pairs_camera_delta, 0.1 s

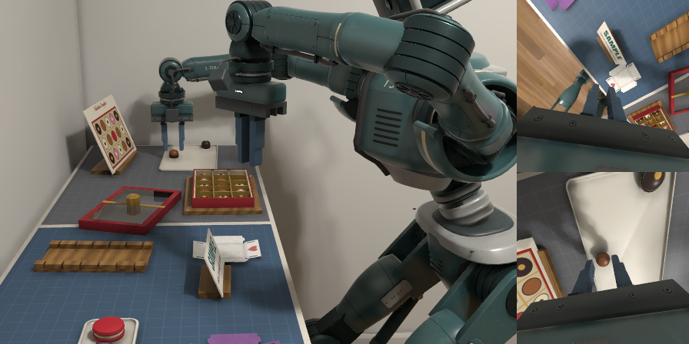R -233 -72 1671, -1 95 31, 100 -2 9, 32. L -13 -25 965, -1 96 29, -72 -21 66, 16. Base. Camera 467, 2 -95 -30

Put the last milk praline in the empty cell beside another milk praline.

R: position x=+0 y=+8 z=+1 | L: position x=+0 y=+0 z=+0 | base forward=+0 left=+0 turn_left=+0.0
